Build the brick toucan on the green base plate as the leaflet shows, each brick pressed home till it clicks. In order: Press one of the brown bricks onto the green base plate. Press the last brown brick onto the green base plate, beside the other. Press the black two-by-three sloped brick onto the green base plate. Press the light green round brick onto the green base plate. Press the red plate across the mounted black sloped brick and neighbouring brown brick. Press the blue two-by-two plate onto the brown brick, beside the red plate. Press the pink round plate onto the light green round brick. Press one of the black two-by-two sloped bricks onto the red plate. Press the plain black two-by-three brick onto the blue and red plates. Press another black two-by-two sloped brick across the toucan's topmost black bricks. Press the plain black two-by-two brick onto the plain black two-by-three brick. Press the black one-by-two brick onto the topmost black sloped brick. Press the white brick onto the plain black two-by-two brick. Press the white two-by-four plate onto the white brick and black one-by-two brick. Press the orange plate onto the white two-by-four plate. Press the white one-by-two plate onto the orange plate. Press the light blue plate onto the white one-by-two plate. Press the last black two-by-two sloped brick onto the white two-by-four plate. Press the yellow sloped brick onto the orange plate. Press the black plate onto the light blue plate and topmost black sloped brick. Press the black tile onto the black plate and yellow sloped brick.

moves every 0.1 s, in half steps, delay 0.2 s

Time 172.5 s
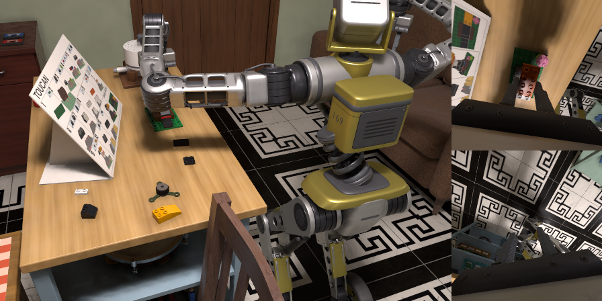C535 R642624577500600500585500447042e703602558 L449649548500600499593500537031e460617481

hold
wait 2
L500498500500500500511
hold
hold
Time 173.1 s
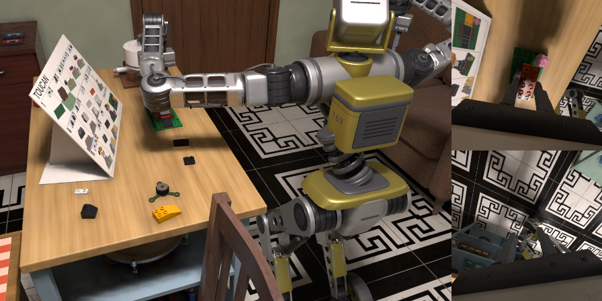C535 R642624577500600500585500447042e703602558 L449649548500600500593500537031e460617481

hold
L500496500
L501474497
L497450488502500499510
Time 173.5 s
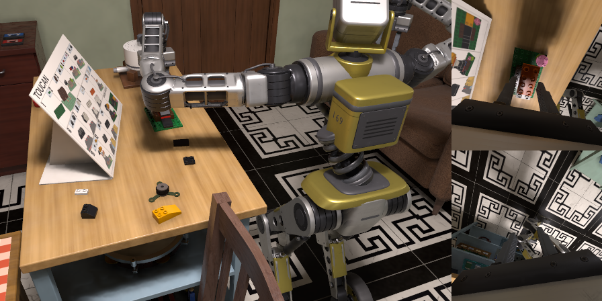C535 R642624577500600500585500447042e703602558 L449648548500600500593500537042e460617481

L483440456506502501500
L469444420507506503500
L462452398509508503500
L460462390509508503500
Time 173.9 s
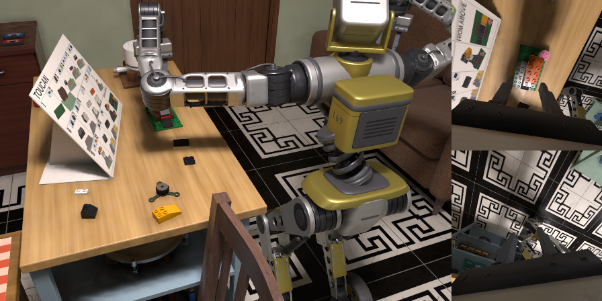C535 R642624578500600500585500447042e703602558 L446638542499600502593500536052e460615479

L458470387512508504500e533478397
L457474385514508503500e547478396
L457474385515510505500e556464402
L457472385515510505500e565446410
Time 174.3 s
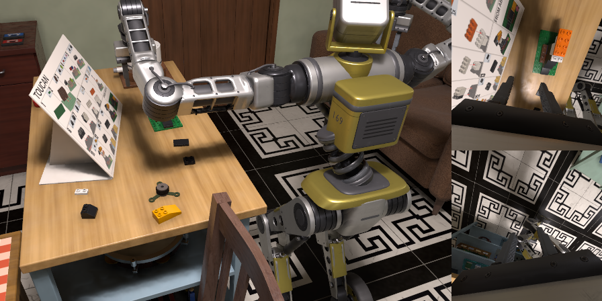C535 R642624577500600500585500447042e703602558 L437630518497599511595500530052e466609457

L458472387515510505500e565448427
L456470388515510505500e554460448
L456472388517512504500e539482465
L458472387517512504500e530486476
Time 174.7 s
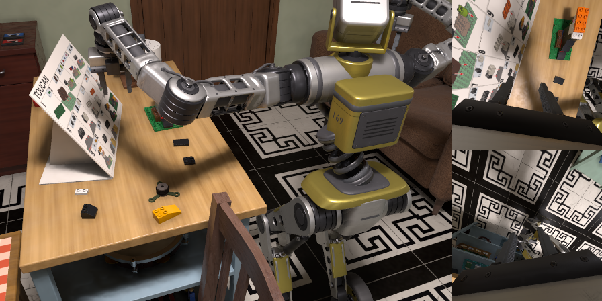C535 R642624577500600500585500447042e703602558 L428624492495597523597500523052e479600437

L459476386517512504500e518482488
L459480389517512504500e504478502
L461496396517510504500e486492511
L462514405514510503500
